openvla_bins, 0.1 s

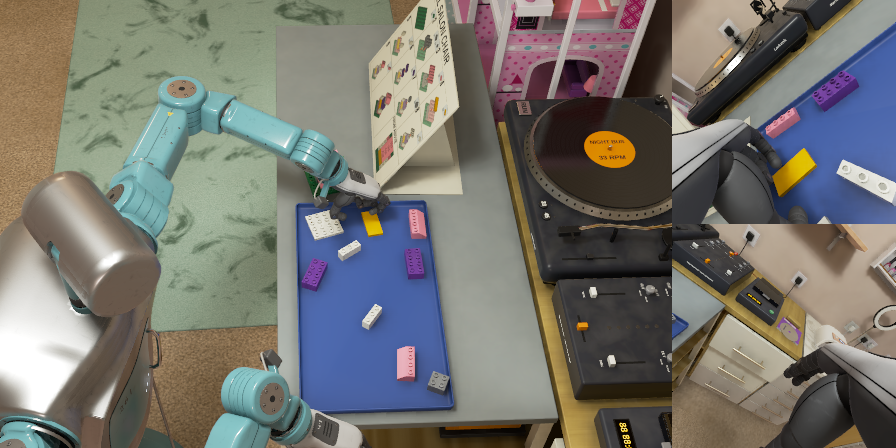R -2 347 1326, -2 63 78, 98 15 -10, 96, tips 15 -12 123, 21 106 124, 4 106 125. L 46 -15 1890, -7 64 77, -97 14 -20, 31, tips 16 -14 110, 16 -76 108, 6 -44 74. Base. Camera 1500, 2 -63 -78

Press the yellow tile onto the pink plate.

128 128 128 128 128 128 255 128 128 128 128 128 128 128 128 128 132 127 129 128 129 128 67 128 128 128 128 128 128 128 128 128 128 128 128
